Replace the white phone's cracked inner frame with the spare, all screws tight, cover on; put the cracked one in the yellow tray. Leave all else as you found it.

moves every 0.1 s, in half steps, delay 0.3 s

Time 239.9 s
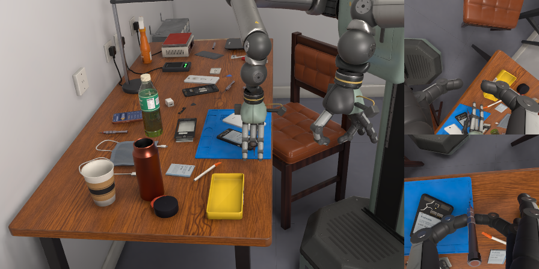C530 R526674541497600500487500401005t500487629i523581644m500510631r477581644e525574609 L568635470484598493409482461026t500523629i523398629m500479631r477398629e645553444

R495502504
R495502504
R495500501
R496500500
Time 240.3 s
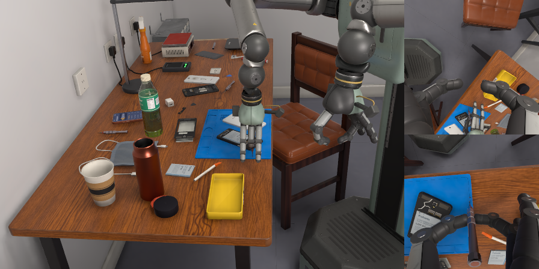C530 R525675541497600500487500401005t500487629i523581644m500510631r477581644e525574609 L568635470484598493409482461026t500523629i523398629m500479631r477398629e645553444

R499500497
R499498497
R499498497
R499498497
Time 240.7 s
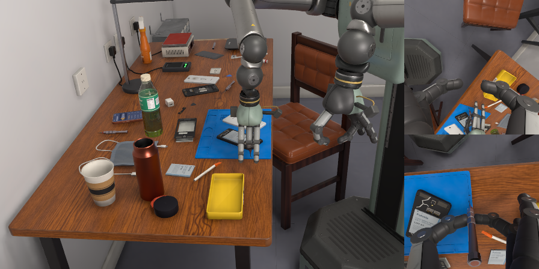C530 R524675541498600500487500401005t500487629i523581644m500510631r477581644e525574608 L568635470484598493409483461026t500523629i523398629m500479631r477398629e645553444

R499496497
R501492498
R499488502
R497486512
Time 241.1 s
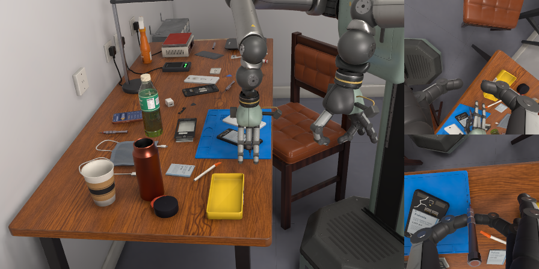C530 R523675540498600500487500401005t500487629i523581644m500510631r477581644e526574607 L568635470484598493409483461026t500523629i523398629m500479631r477398629e645553444

R497486521
R497490517
hold
hold
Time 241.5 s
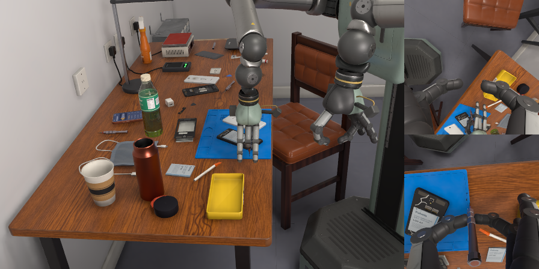C530 R523673541497600501487500401005t500487629i523581644m500510631r477581644e525573610 L568635470484598493409483461026t500523629i523398629m500479631r477398629e645553444

hold
R485492529500534500500
R468486553500568500500e494482545
R460484567500580500500e494480553
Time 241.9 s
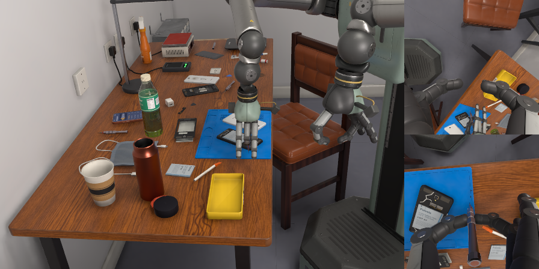C530 R522672542497600500487500401005t500487629i523581644m500510631r477581644e525573610 L568635470484598493409483461026t500523629i523398629m500479631r477398629e645553444

R457486568500580500500e492496556
R451496578500580500500e491512567
R449506586500580500500e492518572
R461512570500580500500e494524557
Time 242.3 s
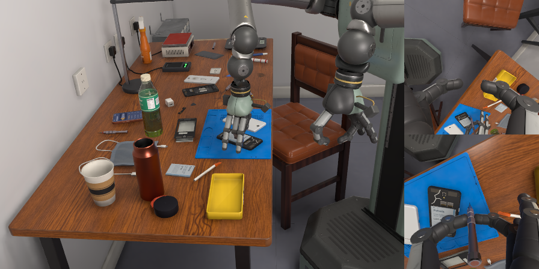C530 R515669555498600501437500422005t500487629i523581644m500510631r477581644e524571622 L568635470484598493409482461026t500523629i523398629m500479631r477398629e645553444

R477512542500576500500e496522530
R493506517502546501500
hold
R503498499
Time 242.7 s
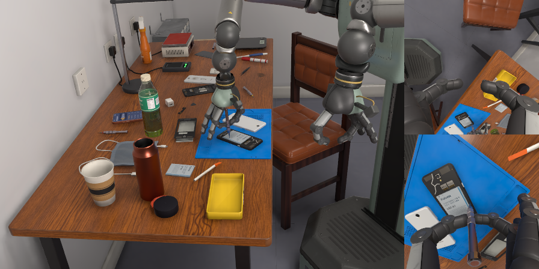C530 R506671568500600502406500465005t500487629i523581644m500510631r477581644e523575634 L568635470484598493409483461026t500523629i523398629m500479631r477398629e645553444

hold
R501500503
R501508503
R503516502498500499500
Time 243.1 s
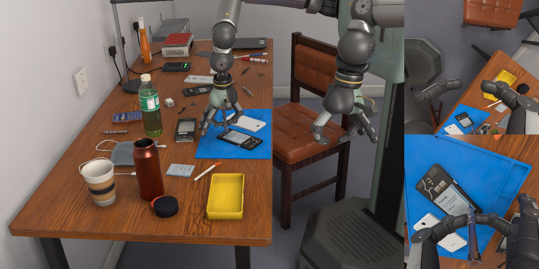C530 R506672569499600503403500478005t500487629i523581644m500510631r477581644e522575634 L568635470484598493409483461026t500523629i523398629m500479631r477398629e645553444

R503512502
R503504502500492500500
R502504501500450500500
R503504499500406500500e502486492
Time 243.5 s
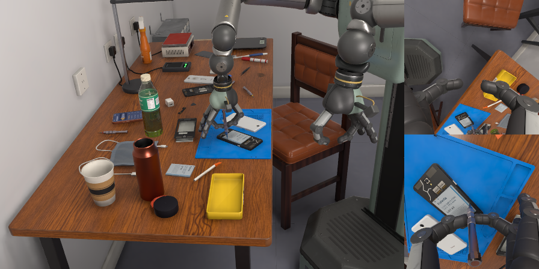C530 R506674569500600502403500477005t500487629i523581644m500510631r477581644e522576635 L568635470484598493409482461026t500523629i523398629m500479631r477398629e645553444

R503504499500386500500
R504504498500382500500e504478493
R505504499498378499500
R504504500500378500500e504480493
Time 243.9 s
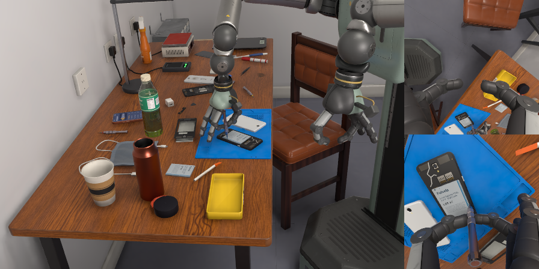C530 R506674568498600501439500421005t500487629i523581644m500510631r477581644e523573634 L568635470484598493409482461026t500523629i523398629m500479631r477398629e645553444

R505504503500382500500
R506504501500382500500e505480491
R505504503498380499500
R505504503498378499500e508476491
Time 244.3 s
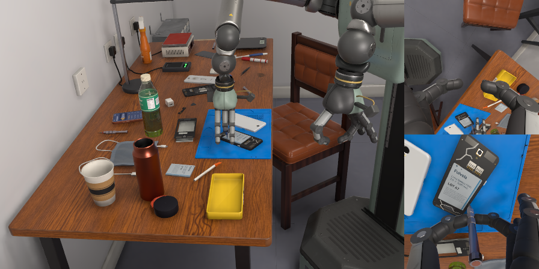C530 R507674568498600500523500403005t500487629i523581644m500510631r477581644e524568633 L568635470484598493409482461026t500523629i523398629m500479631r477398629e645553444

R506504506498378499500
R506504506500380500500
R504504505500382500500
R504504505498384499500e501496494
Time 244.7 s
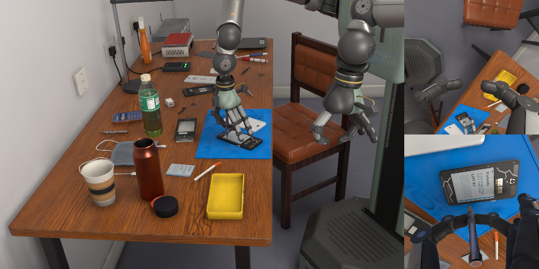C530 R508674568499600498585500447005t500487629i523581644m500510631r477581644e526563632 L568635470484598493409482461026t500523629i523398629m500479631r477398629e645553444

R503504507498386499500e497506501
R500504507498384499500e497506501
R501504505500386500500e497508498
R501504505500386500500e497510498
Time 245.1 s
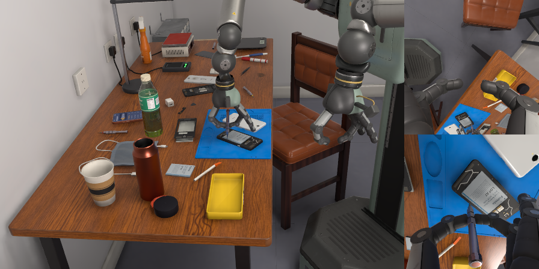C530 R508674569501600498595500530005t500487629i523581644m500510631r477581644e526561631 L568635470484598493409482461026t500523629i523398629m500479631r477398629e645553444

R500504504500386500500e497510498
R500504504498386499500e497510493
R498504503498384499500e498506492
R498504503500384500500e497510493
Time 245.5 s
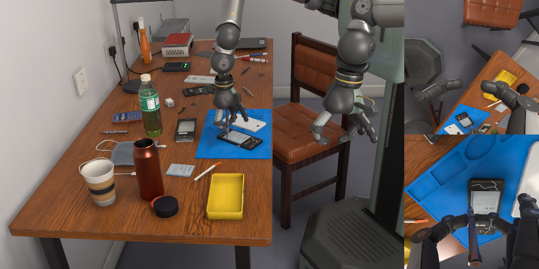C530 R508674570502600499531500595005t500487629i523581644m500510630r477581644e526561631 L568635470484598493409482461026t500523629i523398629m500479631r477398629e645553444

R499504502500384500500e494518494
R499504502500382500500
R499504502500382500500e498508492
R500504500500380500500
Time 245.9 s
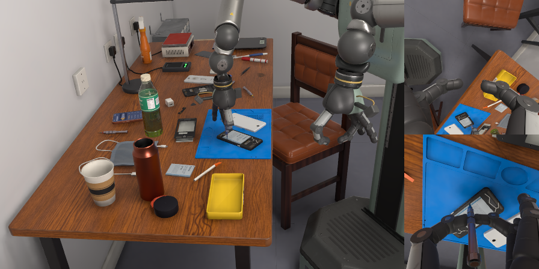C530 R507674570502600501448500585005t500487629i523581644m500510630r477581644e525563631 L568635470484598493409482461026t500523629i523398629m500479631r477398629e645553444

R499504502501408498500
R501504503501454498500
hold
hold
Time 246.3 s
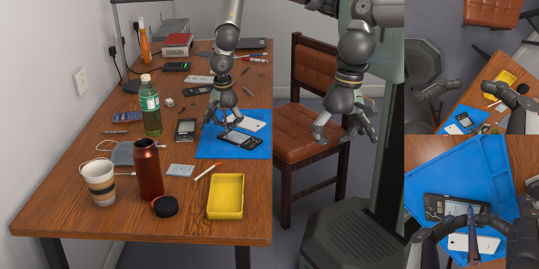C530 R506674570500600502405500531005t500487629i523581644m500510631r477581644e526561629 L568635470484598493409482461026t500523629i523398629m500479631r477398629e645553444

hold
R501494503
R501488503500508500500
R503488502500550500500
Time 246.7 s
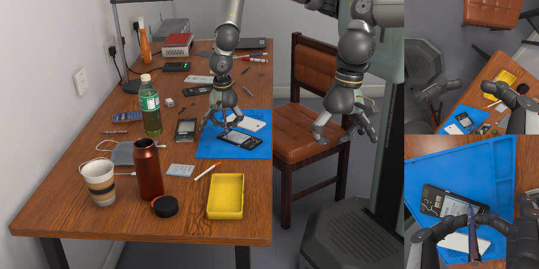C530 R506674570501600502403500526005t500487629i523581644m500510631r477581644e526561628 L568635470484598493409482461026t500523629i523398629m500479631r477398629e645553444

R505494503500594500500
R504498505500614500500
R504498505500618500500
R505498503502618501500
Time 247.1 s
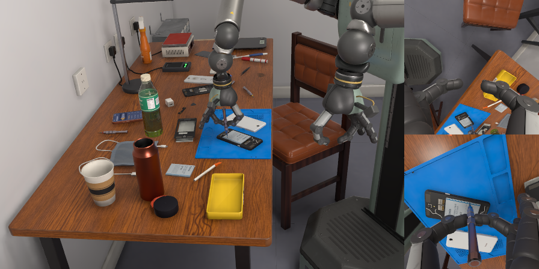C530 R507672570502600502426500567005t500487629i523581644m500510631r477581644e526563631 L568635470484598493409482461026t500523629i523398629m500479631r477398629e645553444

R507500500502618501500
R505500499500620500500e494524510
R505498499500620500500
R505498499500618500500
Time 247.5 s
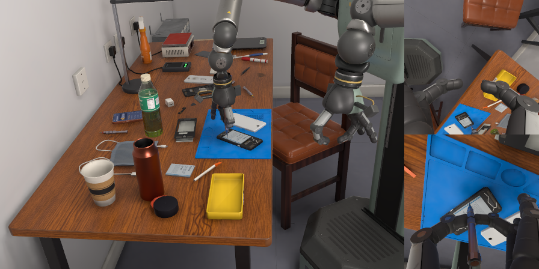C530 R507672570502600500494500600005t500487629i523581644m500510631r477581644e524569635 L568635470484598493409482461026t500523629i523398629m500479631r477398629e645553444

R504500498500618500500
R501498498502618501500
R501498498502618501500e498510499
R502498497500620500500e501492494
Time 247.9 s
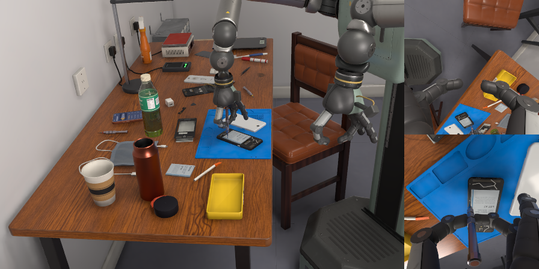C530 R508672569502600498581500559005t500487629i523581644m500510631r477581644e523575638 L568635470484598493409483461026t500523629i523398629m500479631r477398629e645553444

R502498497500618500500e501494491
R499498497500616500500e500496488
R498500499500618500500
R498498499500620500500e500494488
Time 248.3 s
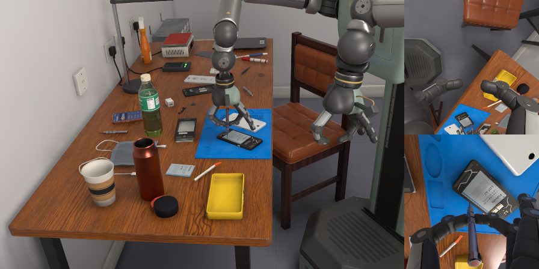C530 R508672568500600497599500484005t500487629i523581644m500510631r477581644e523575638 L568635470484598493409482461026t500523629i523398629m500479631r477398629e645553444

R497500501500620500500
R497496501502618501500e501492487
R498500503500618500500e501494487
R496496502500618500500e502488485
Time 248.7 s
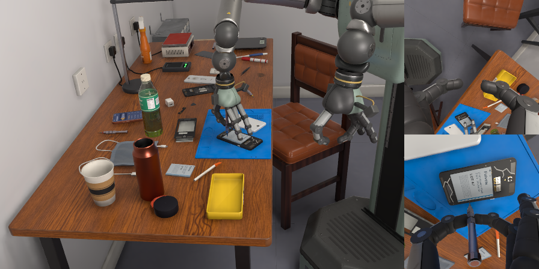C530 R507672568498600499540500408005t500487629i523581644m500510631r477581644e523575637 L568635470484598493409482461026t500523629i523398629m500479631r477398629e645553444

R498498503500618500500e500498488
R498498503500620500500e500500493
R500500504500620500500e500500493
R500498507500618500500
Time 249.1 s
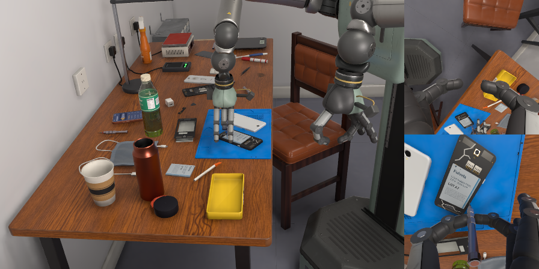C530 R506672568498600501454500411005t500487629i523581644m500510631r477581644e523573635 L568635470484598493409482461026t500523629i523398629m500479631r477398629e645553444

R501498505500610500500
R500500504500570500500e498510499
hold
hold
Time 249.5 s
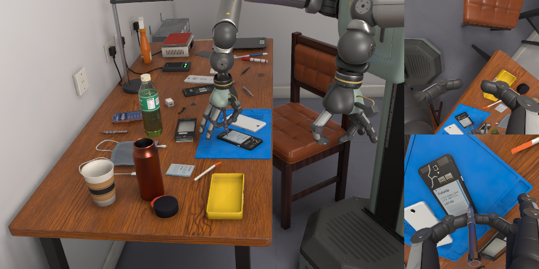C530 R506672569500600502404500474005t500487629i523581644m500510631r477581644e523575635 L568635470484598493409482461026t500523629i523398629m500479631r477398629e645553444

hold
R503506502
R503514502
R503512502
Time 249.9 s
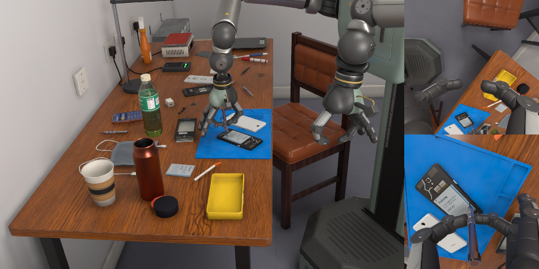C530 R506672569500600502403500477005t500487629i523581644m500510631r477581644e523575635 L568635470484598493409482461026t500523629i523398629m500479631r477398629e645553444

R502502501500492500500
R502504501500452500500
R501504498500406500500
R504502498500386500500e503480490
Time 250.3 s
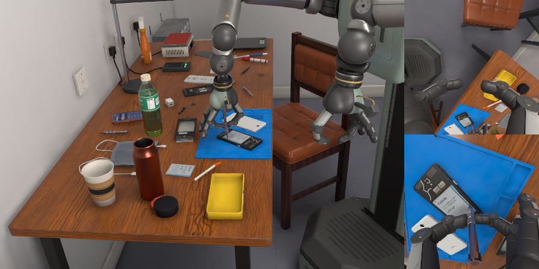C530 R506674569499600502403500475005t500487629i523581644m500510631r477581644e522575635 L568635470484598493409482461026t500523629i523398629m500479631r477398629e645553444

R503504499500380500500
R504504500500380500500e505476491
R504502500498380499500
R506502501498378499500
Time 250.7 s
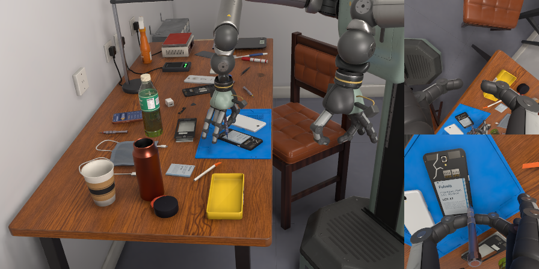C530 R506674568498600501457500410005t500487629i523581644m500510631r477581644e523572633 L568635470484598493409482461026t500523629i523398629m500479631r477398629e645553444

R506504501500380500500e505480491
R505504503500380500500
R505502503500380500500e507476492
R505502503498382499500
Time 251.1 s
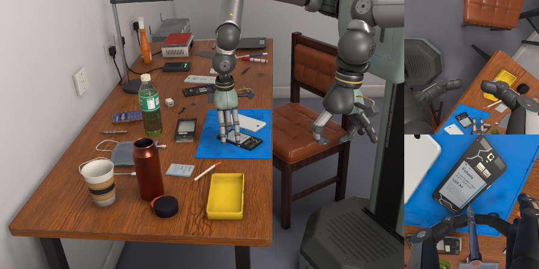C530 R507674568498600499533500406005t500487629i523581644m500510631r477581644e524566632 L568635470484598493409483461026t500523629i523398629m500479631r477398629e645553444

R504504505498384499500
R504504505498384499500e501496498
R504502505500386500500
R503502507500386500500e501496494
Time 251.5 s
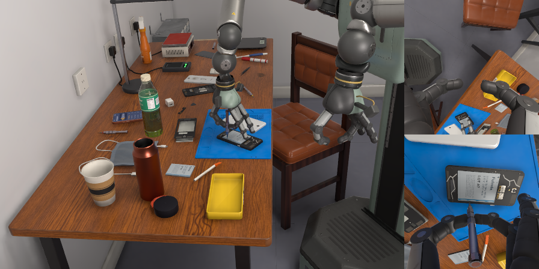C530 R508674569499600498597500476005t500487629i523581644m500510631r477581644e526562631 L568635470484598493409482461026t500523629i523398629m500479631r477398629e645553444

R503504507498386499500
R501504505498386499500e498506499
R501502505500384500500e497512498
R500502504500386500500e496514500
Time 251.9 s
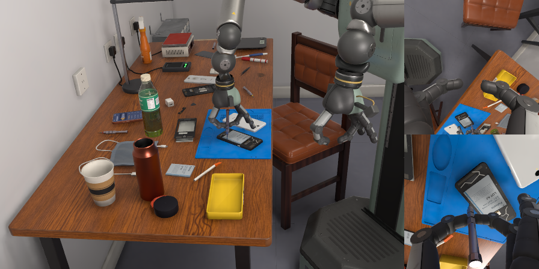C530 R508674569501600498582500557005t500487629i523581644m500510631r477581644e527560631 L568635470484598493409483461026t500523629i523398629m500479631r477398629e645553444

R500504504498386499500e497508493
R500504504498386499500e498506492
R498502503500386500500e495512492
R499504502500384500500e493520496
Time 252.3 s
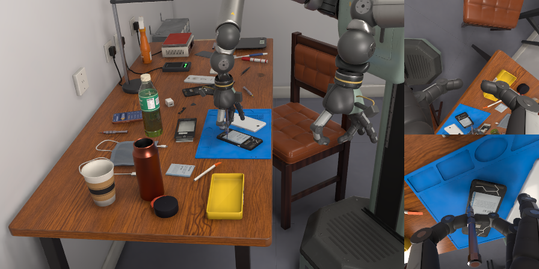C530 R508674570502600499522500597005t500487629i523581644m500510631r477581644e526561631 L568635470484598493409482461026t500523629i523398629m500479631r477398629e645553444

R497504501501382498500e494516494
R499504502501380498500e497512493
R500504500500380500500
R500502500498402499500
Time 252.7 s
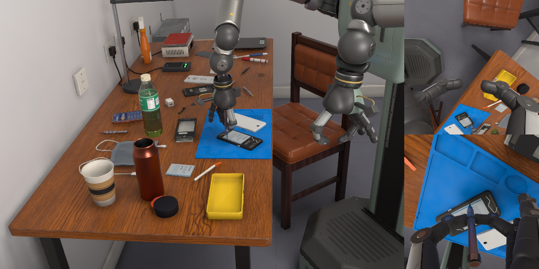C530 R507674570501600502432500573005t500487629i523581644m500510631r477581644e525563630 L568635470484598493409482461026t500523629i523398629m500479631r477398629e645553444

R501504503500450500500
R501504503500486500500
hold
hold
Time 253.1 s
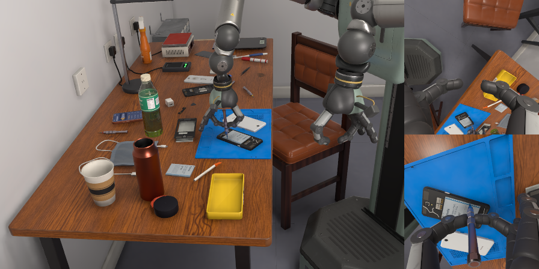C530 R506674570500600502404500527005t500487629i523581644m500510631r477581644e526561629 L568635470484598493409482461026t500523629i523398629m500479631r477398629e645553444

R501494503
R501488503500508500500
R503488502500548500500
R505494503500592500500
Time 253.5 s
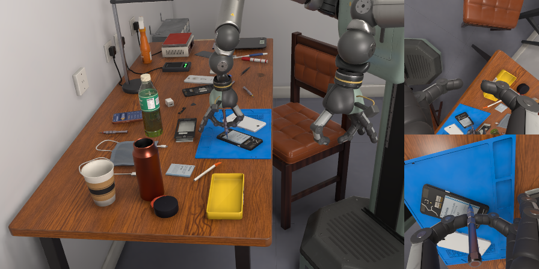C530 R506673570500600502404500526005t500487629i523581644m500510631r477581644e526561629 L568635470484598493409482461026t500523629i523398629m500479631r477398629e645553444

R504498505500614500500
R505498503500618500500
R506498501500620500500
R506500501500618500500e494524510
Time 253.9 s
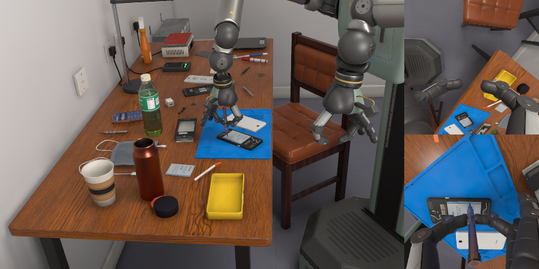C530 R507672570502600501433500575005t500487629i523581644m500510631r477581644e525564632 L568635470484598493409482461026t500523629i523398629m500479631r477398629e645553444

R504500500500618500500
R505498499500618500500
R504498498500620500500
R504498498500618500500e496520502
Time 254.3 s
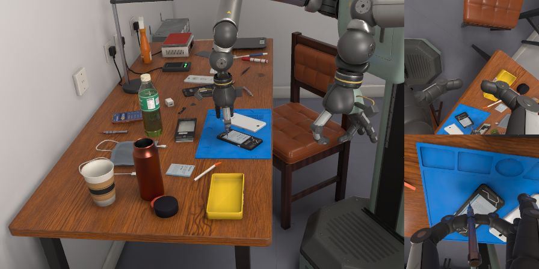C530 R508672570502600499516500599005t500487629i523581644m500510631r477581644e524570636 L568635470484598493409482461026t500523629i523398629m500479631r477398629e645553444

R504500498502618501500
R502498497500620500500e498514496
R501498498500618500500e499502497
R499498497500618500500e499504495
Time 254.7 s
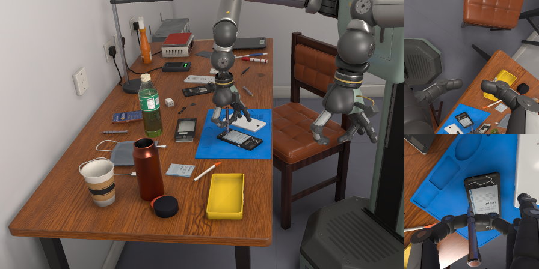C530 R508672569501600498587500549005t500487629i523581644m500510631r477581644e523575638 L568635470484598493409482461026t500523629i523398629m500479631r477398629e645553444

R499498497500618500500e500494488
R498500499500618500500e500496488
R498498499500620500500e501492487
R499500502500620500500
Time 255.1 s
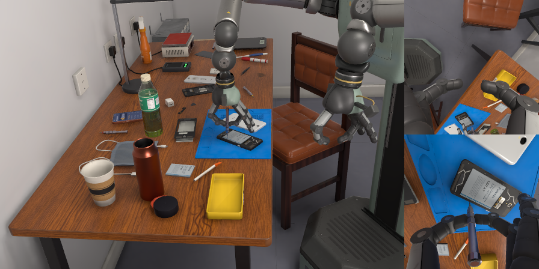C530 R508672568499600498593500463005t500487629i523581644m500510631r477581644e523575638 L568635470484598493409482461026t500523629i523398629m500479631r477398629e645553444

R497496501500620500500e501492487
R498498503500618500500
R496498502500618500500e500498488
R497500505500620500500e500498488
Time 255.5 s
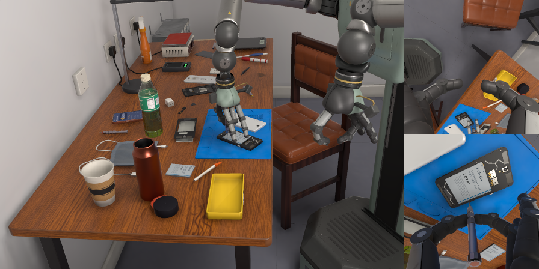C530 R507672568498600499530500405005t500487629i523581644m500510631r477581644e523574636 L568635470484598493409483461026t500523629i523398629m500479631r477398629e645553444

R498498503500618500500e501494487
R501498505500618500500e501496491
R501498505500618500500
R500498504500610500500e497514501
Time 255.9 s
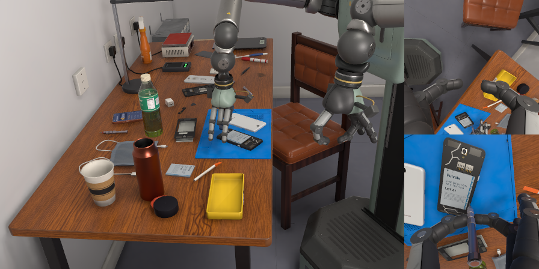C530 R506672568498600501444500417005t500487629i523581644m500510631r477581644e523573634 L568635470484598493409482461026t500523629i523398629m500479631r477398629e645553444

R500500504500570500500
hold
hold
R502498501500500500500
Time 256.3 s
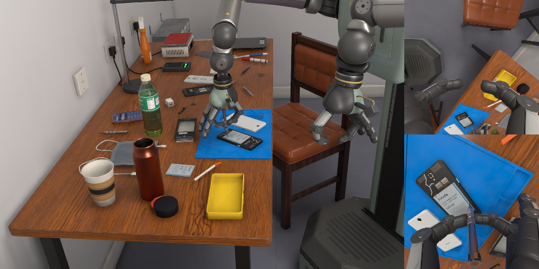C530 R506672569500600502403500476005t500487629i523581644m500510631r477581644e523574635 L568635470484598493409483461026t500523629i523398629m500479631r477398629e645553444

hold
R501500503
R502508504
R503514502502500501500
R503510502
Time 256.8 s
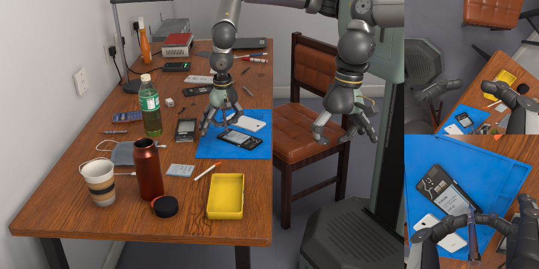C530 R506672569500600502403500478005t500487629i523581644m500510631r477581644e523575635 L568635470484598493409482461026t500523629i523398629m500479631r477398629e645553444

R502504501500492500500
R502504501500450500500
R503504499500406500500
R504504498500384500500e503480490
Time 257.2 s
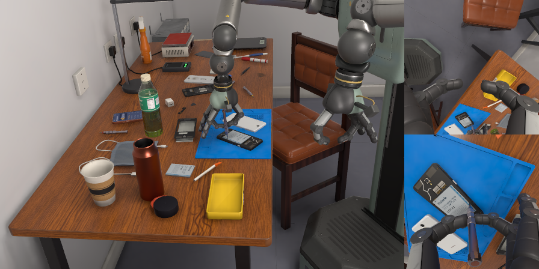C530 R506674569499600503404500471005t500487629i523581644m500510631r477581644e522575634 L568635470484598493409482461026t500523629i523398629m500479631r477398629e645553444

R503504499500380500500
R503504499498380499500e505478496
R504504500498380499500
R506504501500380500500
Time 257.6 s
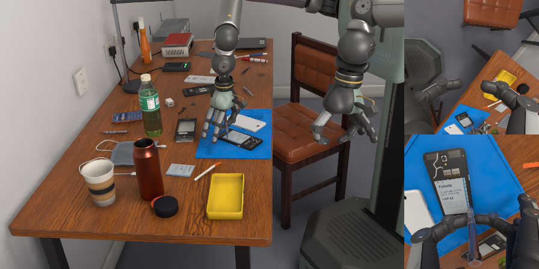C530 R506674569497600502448500414005t500487629i523581644m500510631r477581644e523571633 L568635470484598493409482461026t500523629i523398629m500479631r477398629e645553444

R506504501500380500500e506478494
R506502501500382500500
R507502504500378500500
R506504506498378499500e507478492
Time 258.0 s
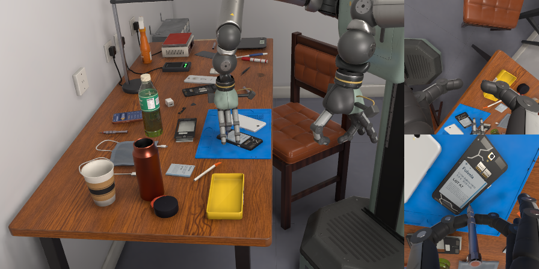C530 R507674568497600499533500406005t500487629i523581644m500510631r477581644e524566633 L568635470484598493409483461026t500523629i523398629m500479631r477398629e645553444

R504504505498380499500e509474489
R504504505500384500500e502494492
R504504505501386498500
R503504507499384497500e498504499
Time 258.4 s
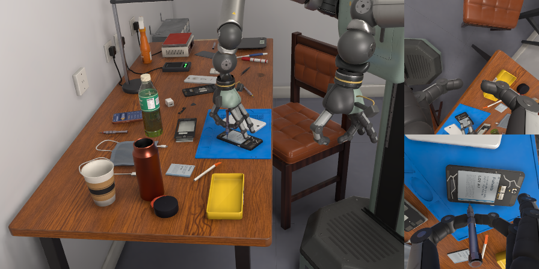C530 R508674568499600497595500467005t500487629i523581644m500510631r477581644e526560631 L568635470484598493409482461026t500523629i523398629m500479631r477398629e645553444

R503504507498384499500
R500504507498386499500e497508501
R500504507500386500500e496512495
R499504506500386500500e496512495
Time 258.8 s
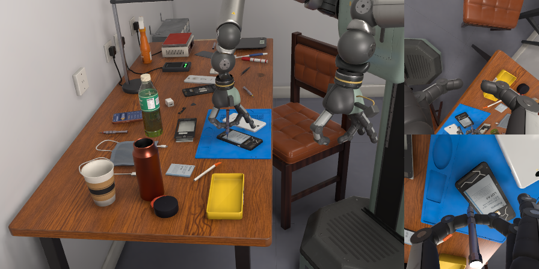C530 R508674569501600497587500550005t500487629i523581644m500510631r477581644e527560631 L568635470484598493409482461026t500523629i523398629m500479631r477398629e645553444

R500504504500386500500e495514497
R500504504500386500500e496512495
R498504503501384498500e495512492
R499504502501382498500e495514492
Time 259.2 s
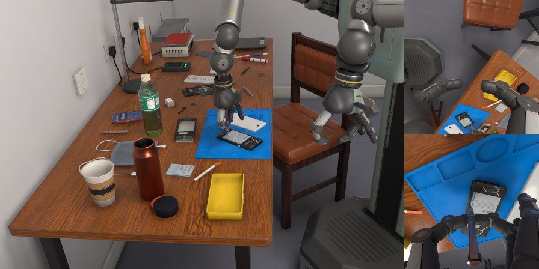C530 R507674570502600499521500598005t500487629i523581644m500510631r477581644e526561631 L568635470484598493409482461026t500523629i523398629m500479631r477398629e645553444

R499504502500382500500e495516492
R499504502500382500500e498508492
R499504502501380498500
R500504500501404498500
